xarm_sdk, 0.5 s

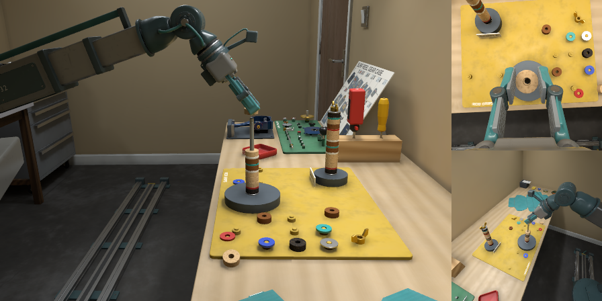R 744 -251 249, 56 -20 -80, -34 -94 0, 29. Base. Camera 448 -1092 424, 25 92 -30, 96 -27 -3
arm.set_servo_cartesian([744.2, -250.6, 249.0, 179.9, -36.8, -19.9])
arm.set_gripper_position(260)
base.move(0.0, 0.0, 0.0)

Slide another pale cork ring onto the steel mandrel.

arm.set_servo_cartesian([745.2, -251.8, 233.4, 179.9, -36.8, -19.9])
arm.set_gripper_position(193)
base.move(0.1, 0.2, 0.0)
